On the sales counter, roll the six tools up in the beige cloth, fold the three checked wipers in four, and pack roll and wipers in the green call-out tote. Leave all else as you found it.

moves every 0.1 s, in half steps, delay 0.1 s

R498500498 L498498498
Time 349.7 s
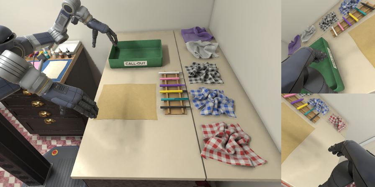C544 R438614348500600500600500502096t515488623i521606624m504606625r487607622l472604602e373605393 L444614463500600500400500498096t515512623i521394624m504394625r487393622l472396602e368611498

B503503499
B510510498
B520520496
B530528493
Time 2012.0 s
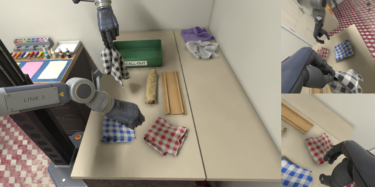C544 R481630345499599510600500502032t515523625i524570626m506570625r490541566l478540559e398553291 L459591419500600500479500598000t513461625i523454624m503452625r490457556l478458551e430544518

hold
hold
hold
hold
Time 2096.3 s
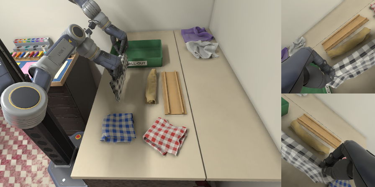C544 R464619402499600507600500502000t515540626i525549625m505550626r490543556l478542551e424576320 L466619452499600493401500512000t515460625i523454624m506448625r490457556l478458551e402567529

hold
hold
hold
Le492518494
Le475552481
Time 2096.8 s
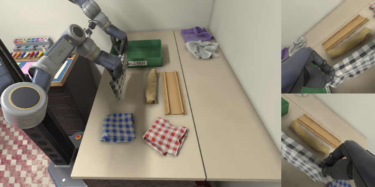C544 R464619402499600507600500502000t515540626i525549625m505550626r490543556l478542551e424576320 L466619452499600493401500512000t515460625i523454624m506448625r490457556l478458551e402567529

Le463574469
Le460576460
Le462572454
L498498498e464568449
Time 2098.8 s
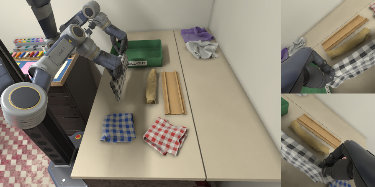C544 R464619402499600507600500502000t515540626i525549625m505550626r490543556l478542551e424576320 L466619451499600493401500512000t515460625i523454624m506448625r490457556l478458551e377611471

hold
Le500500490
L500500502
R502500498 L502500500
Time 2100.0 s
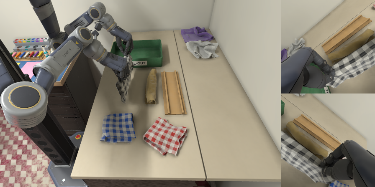C544 R471621401500600507600500502000t515540626i525549625m505550626r490543556l478542551e424575321 L473621451499600493401500512000t515460625i523454624m506448625r490457556l478458551e383610472

R524504497e508492500 L524506499
R524504497e508492502 L524506497e524498505
R524506497e506494502 L522504497
R522506497 L522504497
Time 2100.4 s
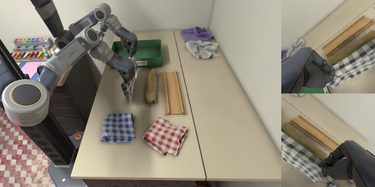C544 R478622401500600507600500502000t515540626i525549625m505550626r490543556l478542551e426574321 L480623450499600493401500512000t515460625i523454624m506448625r490457556l478458551e389610475

R522504497 L524506499
R522504497 L524506497
R520506499 L520506497
R516508499 L516506499
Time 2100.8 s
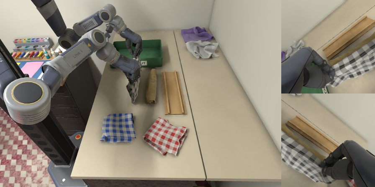C544 R483624400500600507600500502000t515540626i525549625m505550626r490543556l478542551e427573322 L485624449499600493401500512000t515460625i523454624m506448625r490457556l478458551e394608476

R512508498 L510508498
R504510498500500498500 L502512498500500498500
R496514498 L496514500
R490516500500500496500 L490514500500500496500
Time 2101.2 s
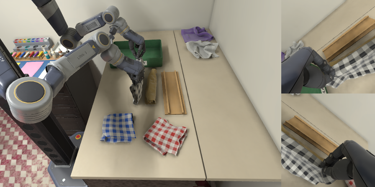C544 R486626400500600507600499502000t515540626i525549625m505550626r490543556l478542551e427574323 L488626449500600493401500512000t515460625i523454624m506448625r490457556l478458551e394608476

R488516500 L488516500
R486516499 L488516502500500498500
R486516499500500498500e494506498 L488516502500500498500
R486516499500500496500e492506496 L486516501500500496500
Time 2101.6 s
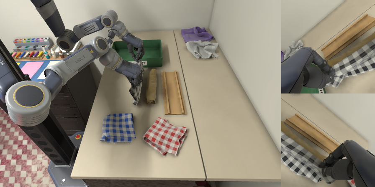C544 R483630400502600507600498502000t515540626i525549625m505550626r490543556l478542551e424577322 L486630449502600493401502512000t515460625i523454624m506448625r490457556l478458551e388610474

R484514499500500496500e490510498 L482514499500500496500
R480514499500500496500e488512498 L480514499500500496500
R478514501500500496500 L480514501498500496500
R478514501500500496500 L478514503498500496500
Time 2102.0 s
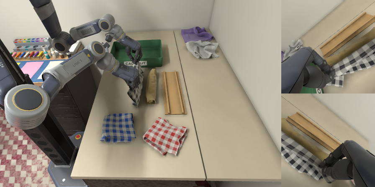C544 R481634400505600507600495502000t515540626i525549625m505550626r490543556l478542551e422579322 L483634449504600493401505512000t515460625i523454624m506448625r490457556l478458551e383611471

R478514501500500496500 L478514501500500496500
R480514501500500494500 L478514501500500494500
R478514501 L478512503
R478514499500500496500 L478512501500500496500
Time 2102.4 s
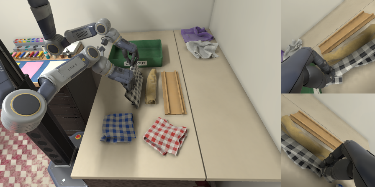C544 R476637400509599507600491502000t515540626i525549625m505550626r490543556l478542551e419582321 L479637449508599492401509512000t515460625i523454624m506448625r490457556l478458551e375611467

R478514501500500494500 L478514501500502494500
R478514501 L478514501
R478512501500500496500 L478514501498500496500
R478514501498498494500e490506498 L478514503498500494500
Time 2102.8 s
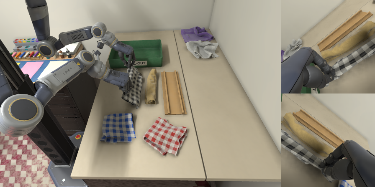C544 R472640400512599508599488502000t515540626i525549625m505550626r490543556l478542551e415585321 L474640450511599492401512513000t515460625i523454624m506448625r490457556l478458551e368610462

R478514501e492504498 L478514503
R478512501500500496500e488508500 L478512501500500496500
R478510501500502496500e486510499 L478512501500500496500
R478510501500500496500e488510500 L478510501498500496500
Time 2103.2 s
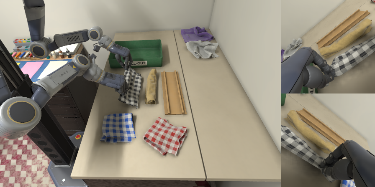C544 R467644400516599507599484503000t515540626i525549625m505550626r490543556l478542551e411587320 L469644450515599491402516513000t515460625i523454624m506448625r490457556l478458551e359608455

R478510501500500494500e488508498 L478510501498500494500
R478510501 L478510501
R478510501500500496500 L478510501500500496500
R478512501500500496500 L478512501500500496500
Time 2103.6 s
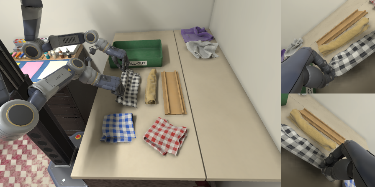C544 R463646400519598508598481503000t515540626i525549625m505550626r490543556l478542551e408589320 L465646450518598491403519512000t515460625i523454624m506448625r490457556l478458551e353606451

R478512501500500496500 L478512501500500496500
R478510501500500496500 L480510503500500496500
R478510503500500496500 L480510501498500496500
R480510503500500496500 L478510501498498496500
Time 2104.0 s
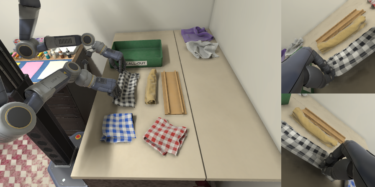C544 R458649401522597508597478503000t515540626i525549625m505550626r490543556l478542551e406591320 L461649450521597491403522512000t515460625i523454624m506448625r490457556l478458551e348603449

R480508501 L478510503500498496500
R480508499500502498500 L480508501
R482508501 L482506501
R482506501 L482506501
